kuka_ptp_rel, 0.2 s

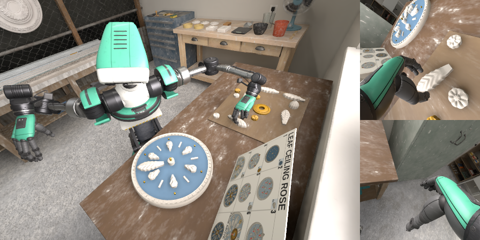R joints 112 129 -41 136 109 -95 33, 284 -414 1021, -2 2 -100, 93 -36 -2, 96, tips 15 -12 123, 21 106 124, 4 107 126, -12 107 121, -28 104 102. L joints 97 94 -73 89 127 -87 -89, 458 468 848, 13 2 -99, -13 99 0, 52, tips 15 -13 124, 24 -80 125, 6 -81 125, -10 -41 66, -22 -39 60. Torso joints 107. Base. Camera 919 -79 1486, -68 28 -68, 46 88 -10

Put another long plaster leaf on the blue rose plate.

R: PTP_REL {A1 0.07, A2 0.08, A3 -0.03, A4 0.00, A5 0.03, A6 0.00, A7 -0.07}
L: PTP_REL {A1 -0.99, A2 0.06, A3 -0.75, A4 0.14, A5 0.17, A6 1.46, A7 -0.98}
L: GRIP(52.8)
